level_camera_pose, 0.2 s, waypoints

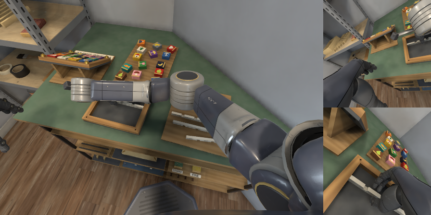R -201 554 404, 5 100 0, 28 -2 96, 18, tips 15 30 124, 24 64 126, 6 63 126, -10 41 63, -21 39 57. L -409 377 182, 0 100 0, 23 0 -97, 96, tips 15 12 123, 21 -106 124, 4 -106 125, -13 -107 122, -28 -104 102. Base. Head -13 57. Camera 580, 0 84 55, 100 0 0
R450639351505600500528498596018t500500500i500500500m500500500r500500500l500500500 L398594296500600500523500403096t500500500i500500500m500500500r500500500l500500500 B500500500 E500500

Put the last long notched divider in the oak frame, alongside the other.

Rr500500502l500500502
